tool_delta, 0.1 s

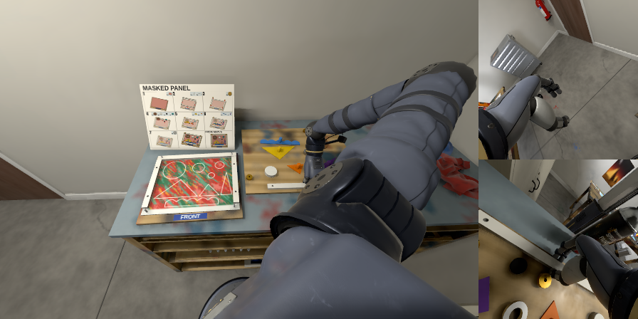R 295 600 385, -1 100 0, 3 0 -100, 18, tips 15 29 124, 24 62 125, 6 62 125, -9 40 58, -21 41 53. L -634 314 -26, 7 100 -2, 97 -8 -21, 52, tips 15 -13 124, 24 -80 125, 6 -80 125, -10 -40 66, -21 -40 59. Base. Head -46 49. Camera 1497, 0 75 66, 100 0 0

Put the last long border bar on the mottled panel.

R500500492500500500485t501510498i499494498m500495498r499501499l500501498 L500500500500500500499t500500500i500500500r500500500l500500500 E501500
